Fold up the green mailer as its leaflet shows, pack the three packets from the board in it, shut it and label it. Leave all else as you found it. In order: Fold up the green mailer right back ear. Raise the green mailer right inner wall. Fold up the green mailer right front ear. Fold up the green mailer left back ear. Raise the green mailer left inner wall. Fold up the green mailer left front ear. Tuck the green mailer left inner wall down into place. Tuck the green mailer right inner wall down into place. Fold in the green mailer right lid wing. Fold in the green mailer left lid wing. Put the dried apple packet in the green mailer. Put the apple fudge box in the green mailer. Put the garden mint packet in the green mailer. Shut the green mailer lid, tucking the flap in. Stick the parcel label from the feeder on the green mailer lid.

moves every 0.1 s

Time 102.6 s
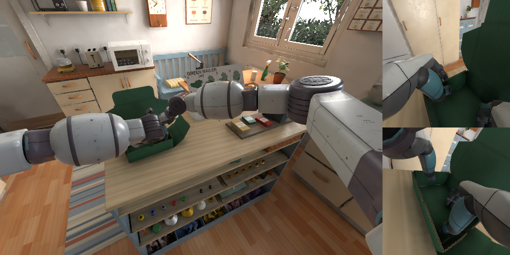C538 R456632390493599489406496533060t522518653i530598655m506598654e587550347 L425624373477588541596514524008t526454650i529426652m506424652e380556288 E481538

L500507500499492484500t498499500i500502500m500501500
L501508499499493484500t499500500i500501500
L501508500500493484500i500501499m500500499
L501507500500493484500i500502499m500500499
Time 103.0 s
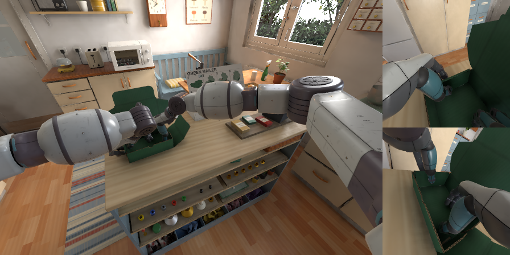C538 R456632390493599489406497533060t521518653i530598655m506598654e587550348 L426627372495592540593490536010t526456651i530425653m506425652e376561283 E481538

L503508502499495489500
L505509504499498495500t497504501i500493502m500496503
L505508504t496498500i500499501m500498502
L502505503t499485495i500510497m500504499
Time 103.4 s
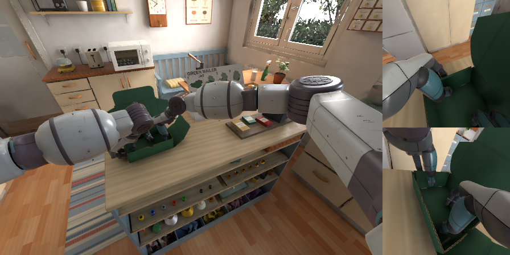C538 R456632390493599489406497533060t521518654i530598655m506598654e587550348 L427628372500592539591484539016t524457651i530421654m506421654e376564282 E481538

Rt503485500 L499502502t502471489i500522493m501511496
L499501501t503473489i499521492m501511496
Rt503486500 L499498501t503477490i499520492m501510496
L499496501t503476490m500510496
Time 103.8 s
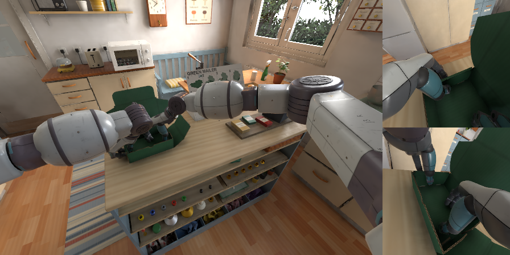C538 R456632390493599489406497533061t522517653i530598655m506598654e587550347 L426629372500592539591484539004t523451650i529426653m506426652e375564281 E481538

Lt504475489
Rt502487500 Li500520493m500510497
L499499502t505474488i500520492m501510496
hold
Lt505472488i500521492m501511496
hold
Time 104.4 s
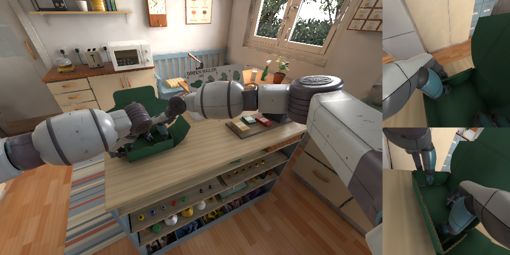C538 R456632390492599489406496533061t522517653i530598655m506598654e587550347 L426628372500592539591484539004t523451651i530427653m506427653e375564281 E481538

hold
R504513498499499502500t501488500 L500501502e499496500
R504503500499497503500 L500502502
R506486498503493510500 L500502502t505471487m500511495
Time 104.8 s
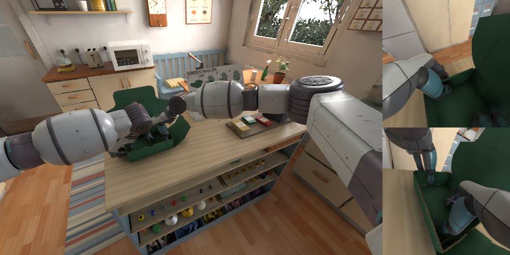C538 R457632390493599489405497531066t522512653i530598655m506598654e588551347 L426628372500592539591484539004t524452651i532428654m507427654e375563281 E481538

R509467495509488520500e541518485 L500503500
R507460495511485525500t499506500
R501469498510483526500t499511500 L502502498
R492483502508481525500
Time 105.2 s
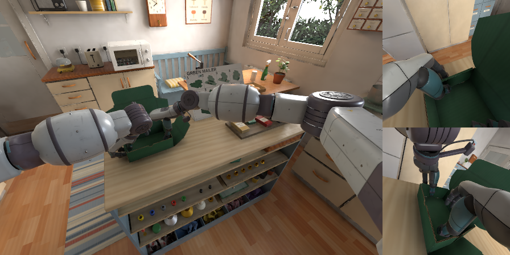C538 R457618389466594497406466510066t522511653i530598655m506598654e600562341 L426628372500592539591484539004t525452651i532428654m507427653e374563281 E481538

R487494508507480524500t499506500
R483498509506479524500 Lt506471487i497521491
R482499508505479525500 L499502500
R480499506505479525500t500501500
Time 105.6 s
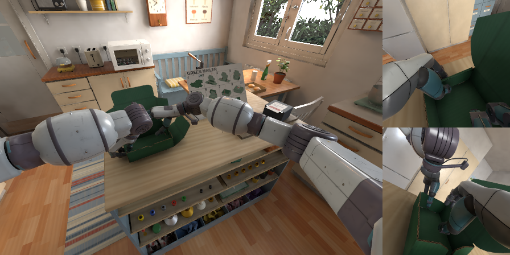C538 R450615391438578491424438481061t521517653i530598655m506598654e591587336 L426629372500592539591484539004t524451651i529427654m506427653e375563280 E481538

R476500504505481523500
R470499500504485517500e441526499
R464499493502492509500
R460497487
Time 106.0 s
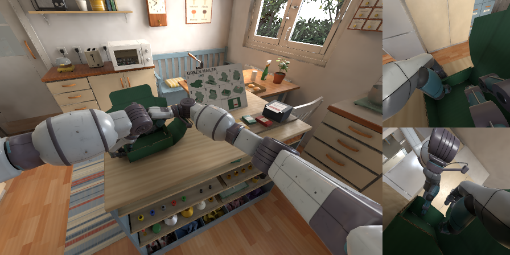C538 R440613391424562481446424464060t521518653i530598655m506598654e570599336 L426629372500592539591484538004t524451651i529427654m506428653e375563280 E481538

R459496484
R459495483e478499502
R460497482e479498502
R467498486e482499501
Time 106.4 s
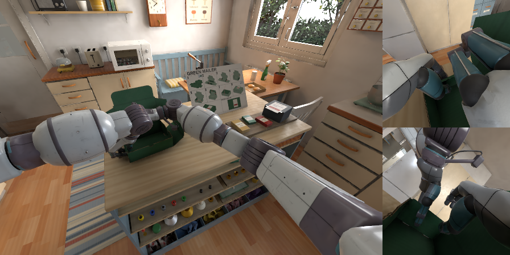C538 R422612384424562481447423464060t521518653i530598655m506598654e560599336 L426629372499592539591484539004t524452651i529427654m506428653e375563281 E481538

R482499492e490501500 Lt507472487i500521491m500510494
Re498501500
hold
hold
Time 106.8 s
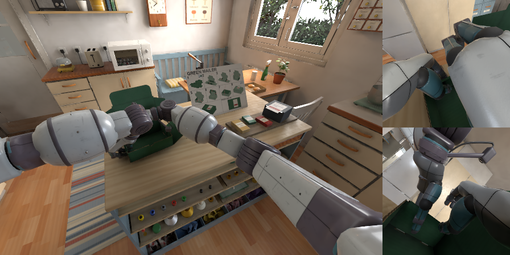C538 R417611382424562481447423464060t521518653i530598655m506598654e558599336 L426629372499592539591484539003t525452651i529427654m506429653e375563281 E481538

hold
hold
R500500500
hold
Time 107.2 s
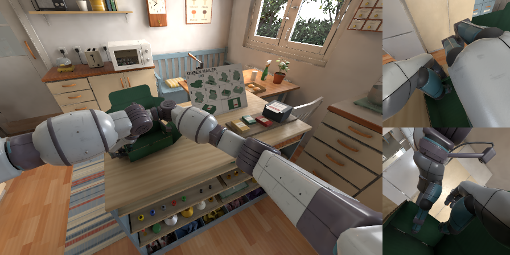C538 R417611382424562481447423464060t521518653i530598655m506598654e558599336 L426629372499592539591484539003t525452651i529427654m506429652e375563281 E481538

hold
hold
hold
hold
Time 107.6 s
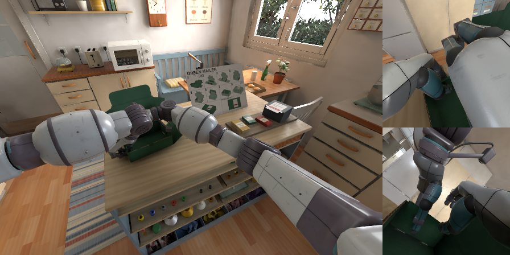C538 R417611382424562481447423464060t521518653i530598655m506598654e558599336 L426629372499592539591484539003t525452651i529427654m506429652e375563281 E481538

hold
hold
R500500500
hold
Lt508472487m501509496
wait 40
Lt509472487i500522490
hold
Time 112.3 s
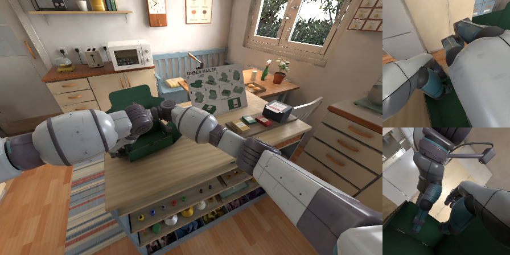C538 R418611382424562481447423464060t521518653i530598655m506598654e558599336 L426629372499592539591484539003t526452651i529427654m506429652e375563281 E481538

hold
hold
hold
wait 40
R500499500500499499500t500502500i500498500m500498500 Lt508475489i501520491m499508496
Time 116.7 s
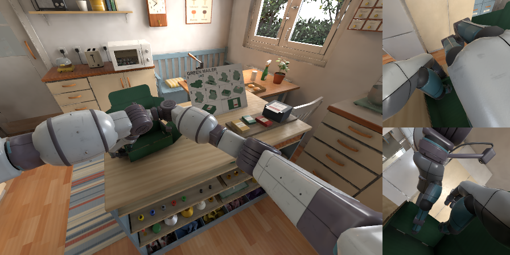C538 R418611382424562481447423464060t521518653i530598655m506598654e558599336 L426629372499592539591484538003t526452651i528428653m506429652e375563281 E481538

R499498500500498499500t500506500i500494500m500494500 Lt508478492i501518493m499506497
R499497500499497500500t500509500i500491500m500491500 Lt507481493i501516494m500505498
R499498500499497500500t500501500i500499500m501500500 Lt506482493i499515494m501503498
R499498500499497499500t500506499i500497499m500499499 Lt505483494i499513495m500503499
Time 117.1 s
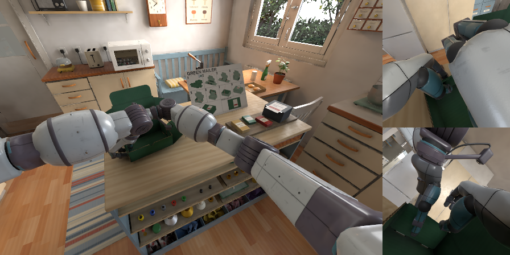C538 R418610382425562478448423463047t521524653i530591655m506591654e556598337 L426629372500592539591484538004t527453652i531427654m506429652e375563281 E481538

R498497500499497499500t500506499i500496500m500498500 L499502501t504484494
R498497499499497499500i500495500 L499503501m500503499
R498497500500497500500i500498500m500498500 Lt504485494i499512495m501502499
R499498500500497500500t500499500i500501500m500501500 L499504500t504485495
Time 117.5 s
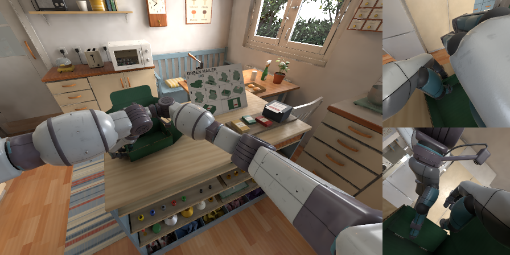C538 R417609381426562474449423461039t521529652i530588654m506590654e553596338 L426629372500592539591484538004t527453652i530427654m505429652e375563281 E481538

R499498500499498499500t500497500i500503500 Lm500502499
R499498500499498499500t500492501i500507501m500505501 Lt503485495
R498498499499497500500t500490500i500509500m500508500
R493498496t500492500i500507500
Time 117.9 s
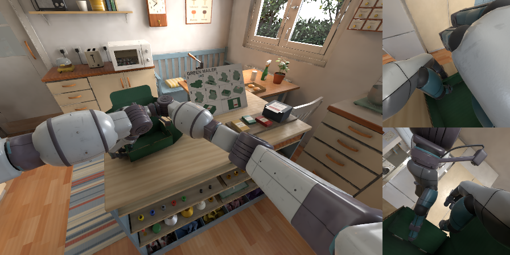C538 R417608381427563472450423460048t521524653i530593655m506593655e551595338 L426629372500592539591484538004t527453652i530428653m505430652e375563281 E481538

R488499493t500495500
R490504494m500501500
R495509498
R499512501
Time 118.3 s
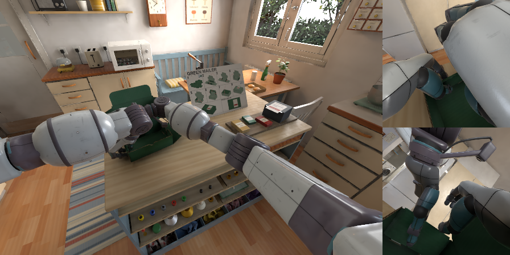C538 R413608378428562470450423460060t521518653i530598655m506599654e548596338 L426629372500592539591484538004t527453652i530428653m505430652e375563281 E481538

R499512501
R499514500
R499515500t500492501e500503499
R499514500t501488501e500502499
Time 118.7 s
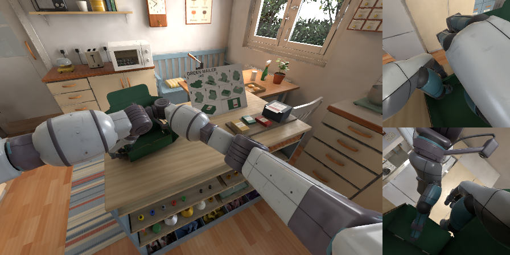C538 R413611379428563471450423459050t520528652i530598655m506599654e547597338 L426629372500592539591484539004t527453652i530427653m505429652e374564281 E481538

Rt502483502e499503499
R498510501499500500500t502479502
Rt503477502
Rt503474502
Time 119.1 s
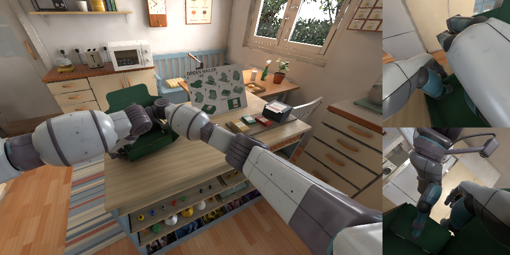C538 R413611379428563471450424459048t520530652i530598655m506599654e548596338 L426629372500592539591484539004t528453652i530427653m505429652e374564281 E481538

Rt503473501 Lt501485495
Rt504471500
Rt504470500
Rt504469500
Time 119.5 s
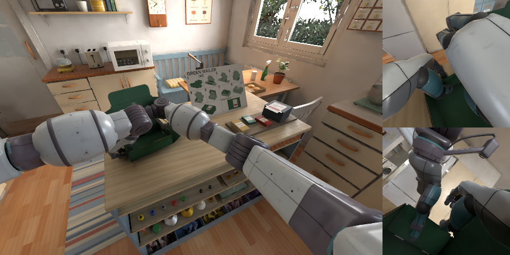C538 R413610379428563471450424459051t521526652i530598655m506599654e548595339 L426629372500592539591484539004t527453652i530427653m505429652e374564281 E481538

Rt504468499
R498516501t504468499 L500504501t501486495i500511496m500502500
R499520502t505468498 L500505501t501487496i500510497
R499524502t505468498 L499506501m500501500
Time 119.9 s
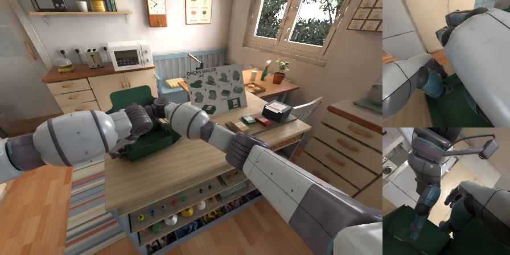C538 R413610379428564472449424458055t521522653i530598655m506599654e548595339 L426629372499592539591484539004t527453652i531428653m505430652e374564281 E481538

R499526502t505467498 L499507502t500487496i499509497
R498526502t506465498 L499507502
Lt499487496
Rt508463498 L499507502t499488496
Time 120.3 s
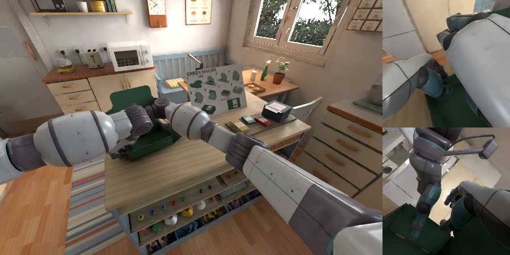C538 R414611380429564472449425458051t520527652i530598655m506599654e548596339 L425630373499592540591484539005t528454653i531428653m505430652e374564282 E481538

Rt509464498
Rt510466498
R497524501t511468499
Rt511470499
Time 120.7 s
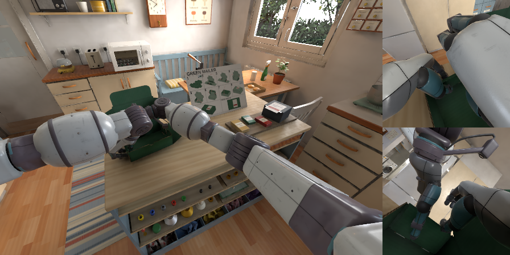C538 R414611380429564472449425458050t521528650i530598655m506599654e548596339 L425630372499592540591484539005t528454653i531428653m505430652e374564282 E481538

Rt510471500
Rt510473500
Rt509473500
Rt509473501
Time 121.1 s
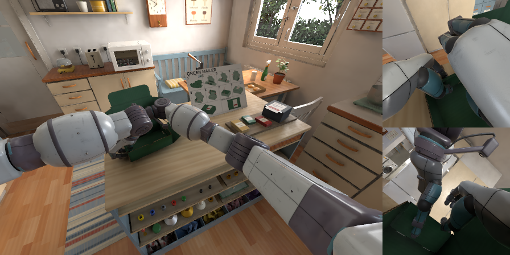C538 R414612380429564472449425458046t521532648i530598655m506599654e547596339 L425629372499592540591484539004t528453653i530428653m505430652e374564281 E481538

Rt508472502
Lt498488496
hold
hold
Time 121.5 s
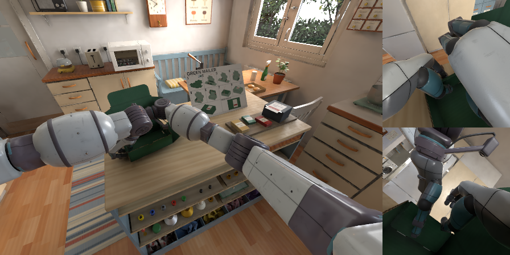C538 R414612380428564472449425458045t521533647i530598655m506599654e547596339 L425629372499592540591484539004t528453653i530428653m505430652e374564281 E481538

hold
Rt507472502
hold
hold
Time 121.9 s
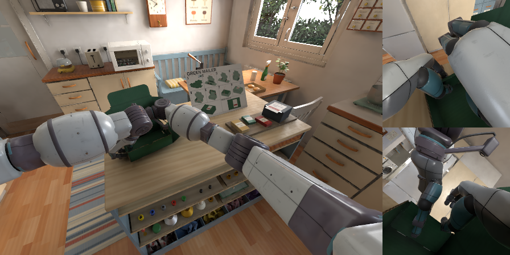C538 R414612380428564472449425458046t521532647i530598655m506599654e547596339 L425630372499592540591484539004t527453653i530428653m505430652e374564281 E481538

hold
Rt507472503
hold
hold
